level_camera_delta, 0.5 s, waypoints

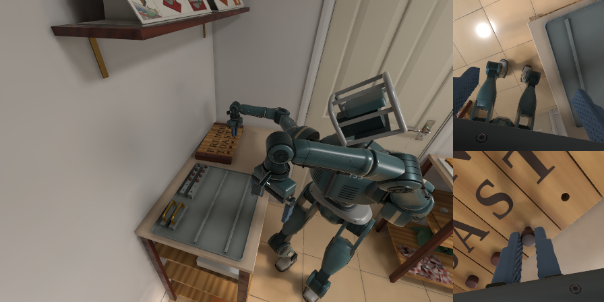R 50 784 1228, 0 100 0, 72 0 69, 16. L 122 495 389, 0 100 0, -61 0 79, 110. Base. Camera 854, -1 60 80, 100 1 0

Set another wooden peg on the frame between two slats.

R500509500500500500484 L499500501 B500500500
